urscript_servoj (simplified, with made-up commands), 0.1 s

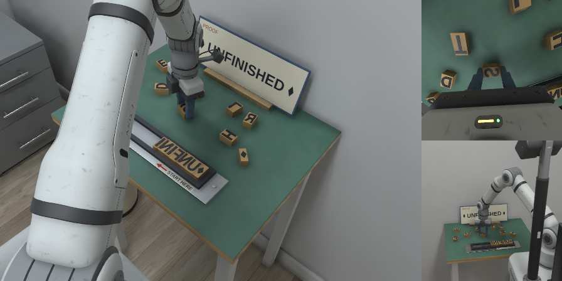R joints -30 50 92 0 38 50, 570 298 27, 0 0 -100, -33 -94 0, 39. Torso joints 569. Camera 36 -217 745, 52 41 -75, 66 -75 5
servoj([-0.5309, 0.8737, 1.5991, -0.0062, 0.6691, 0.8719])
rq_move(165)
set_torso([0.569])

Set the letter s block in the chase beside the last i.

servoj([-0.5329, 0.8278, 1.6173, -0.0033, 0.6889, 0.8367])
rq_move(186)
